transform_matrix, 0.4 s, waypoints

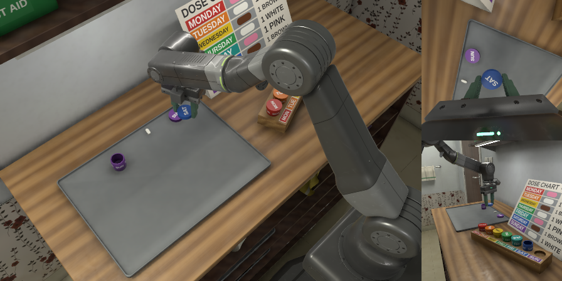R 661 92 950, 0 0 -100, -92 -40 0, 46. Base. Camera 45 540 1856, 44 -39 -81, -68 -74 -2
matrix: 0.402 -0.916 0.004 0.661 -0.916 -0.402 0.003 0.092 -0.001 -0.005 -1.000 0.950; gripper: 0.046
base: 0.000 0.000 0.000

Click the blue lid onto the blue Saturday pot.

matrix: 0.385 -0.923 0.005 0.645 -0.923 -0.385 -0.002 -0.065 0.004 -0.003 -1.000 0.951; gripper: 0.036
